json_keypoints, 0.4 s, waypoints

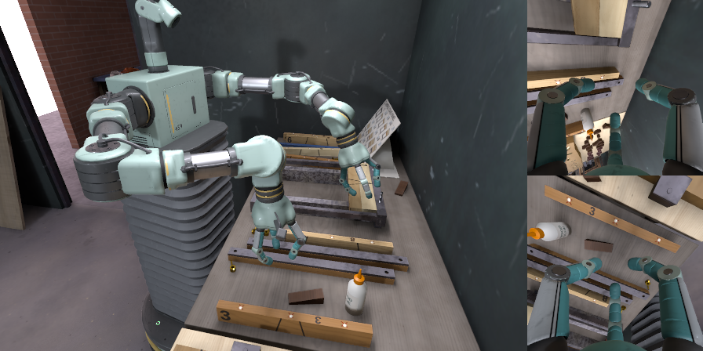R 565 -292 187, 12 0 -99, -99 -8 -12, 44, tips 0 -30 146, 26 15 146, -26 15 146. L 709 56 191, 46 -10 -88, 61 76 23, 67, tips 0 42 146, 36 -21 146, -36 -21 146. Base. Camera 759 -761 663, -38 79 -48, 91 42 -3
{"right": {"points": [550.2, -292.8, 305.6, 596.4, -290.0, 190.4, 533.3, -294.9, 182.6], "thumb": [0.0, -30.4, 146.4], "index": [25.9, 14.8, 146.3], "middle": [-25.6, 14.7, 146.2]}, "left": {"points": [654.0, 67.2, 297.1, 735.6, 88.8, 201.3, 682.5, 22.4, 181.0], "thumb": [0.0, 41.6, 146.4], "index": [35.8, -20.8, 146.3], "middle": [-36.5, -21.0, 146.4]}, "base": [0.0, 0.0, 0.000]}

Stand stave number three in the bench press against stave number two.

{"right": {"points": [582.2, -316.5, 268.3, 618.4, -332.4, 150.6, 563.9, -300.8, 146.6], "thumb": [0.0, -30.5, 146.5], "index": [26.0, 14.7, 146.3], "middle": [-25.7, 14.7, 146.1]}, "left": {"points": [654.0, 67.3, 297.0, 735.5, 88.6, 201.1, 682.7, 22.6, 181.0], "thumb": [0.0, 40.8, 146.7], "index": [35.3, -20.5, 145.9], "middle": [-35.7, -20.7, 146.9]}}
